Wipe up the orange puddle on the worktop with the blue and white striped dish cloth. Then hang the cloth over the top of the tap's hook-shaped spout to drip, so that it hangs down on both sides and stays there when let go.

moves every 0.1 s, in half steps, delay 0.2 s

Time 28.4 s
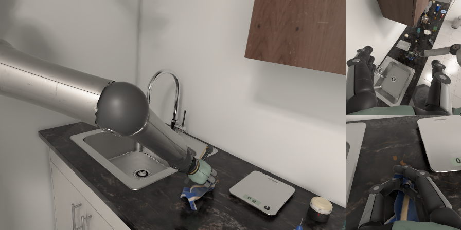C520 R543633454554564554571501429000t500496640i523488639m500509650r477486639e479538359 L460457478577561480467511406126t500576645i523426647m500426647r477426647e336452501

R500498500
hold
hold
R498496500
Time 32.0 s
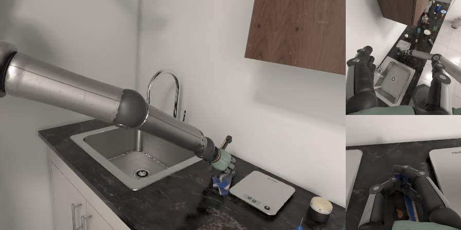C520 R566634483557560556570500429000t500496640i523488640m500509650r477486638e474552398 L459457478577561480467511406126t500576645i523426647m500426647r477426647e336452501

hold
hold
hold
R492478499
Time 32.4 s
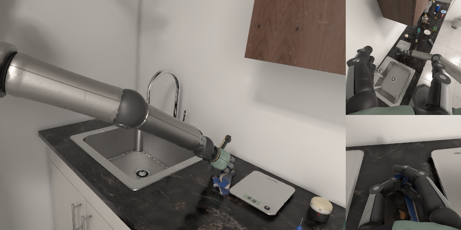C520 R566634483557560556570500429000t500496640i523488640m500509650r477486638e475552398 L460457478576561480467511406126t500576645i523426647m500426647r477426647e336452501

R488454496e520456477
R489424490
R484408487t500512494i500503502m500478490r500503502
R484398485t500506497i500506503m500481492r500505503
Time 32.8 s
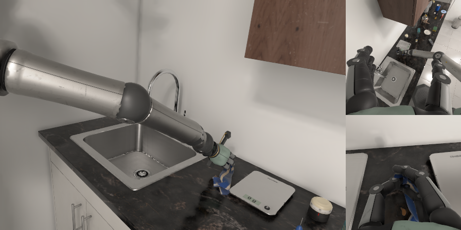C520 R565628483557560556571499429000t500496640i523488640m500509650r477486639e477547395 L460457478576561480467510406126t500576645i523426647m500426647r477426647e336452501

R484398487t500509495i500504502m500480491r500504502
R483400491t500512494i500501500m500478490r500501501
R479402495502500500500t500515492i500497498m500477489r500498499
R467406501t500512493i500499499m500478490r500499499
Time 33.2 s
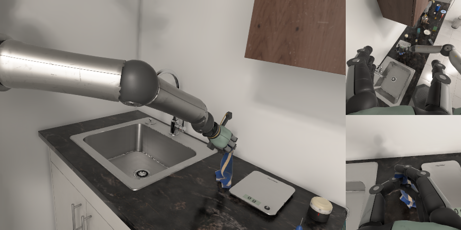C520 R562606480557560556570499429000t500495641i523492642m500509650r477490641e481532382 L460457478577561480467511406126t500576645i523426647m500426647r477426647e336452501

R456412509502500498500t500507496i500502501m500481491r500502501
R444418520503498496500m500481492
R437426526503498496500t500503499i500504503m500484493r500505503
R432428532505498497500r500503502
